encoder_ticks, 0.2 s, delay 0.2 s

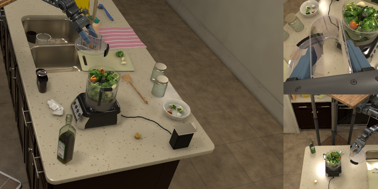R joints -5 92 82 112 101 48 -21, 632 -527 374, -3 -77 -63, -100 4 0, 60. Torso joints 482. Camera -888 -1219 1355, 77 17 -61, 37 -91 21
1994,3100,2977,3324,3197,2596,1805,60,482

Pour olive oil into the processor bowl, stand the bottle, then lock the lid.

2118,3153,2943,3292,3260,2676,1636,51,482
